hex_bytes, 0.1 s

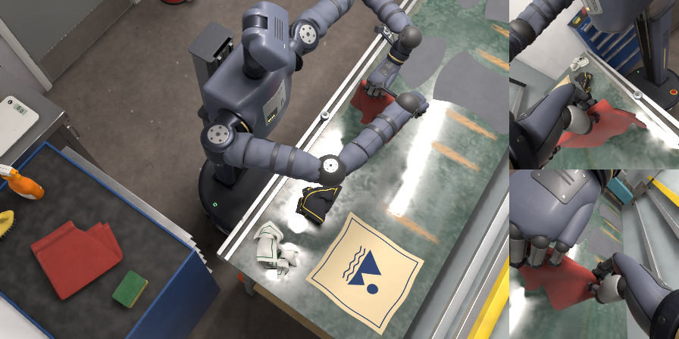R 490 1347 766, 0 100 -1, 69 1 73, 2, tips 19 43 122, 21 61 126, 4 59 125, -12 53 122, -27 54 109. L 390 1347 860, 0 100 0, 69 0 73, 1, tips 15 -44 121, 22 -60 126, 3 -59 125, -13 -55 122, -28 -54 109. Base. Camera 1581, -1 92 38, 100 2 0

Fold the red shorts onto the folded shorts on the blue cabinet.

7FE8007C2800800800FFF8008008008008008008008008008008008008008008007FC8057C7800800800FFF800800800800800800800800800800800800800800800800800800
